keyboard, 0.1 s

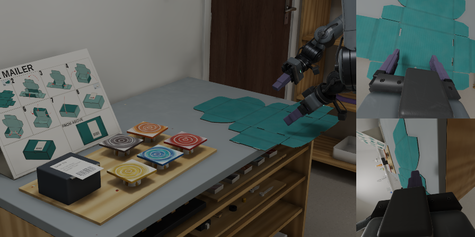R 385 656 2036, -71 52 -47, 32 84 44, 0. L 393 654 1713, -52 72 46, 64 -3 77, 83. Base. Camera 1548, 0 36 93, 100 -1 0

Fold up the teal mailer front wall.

R> a7 r2 w4 k5 j3 L> d16 f5 w1 i1 j2 z11
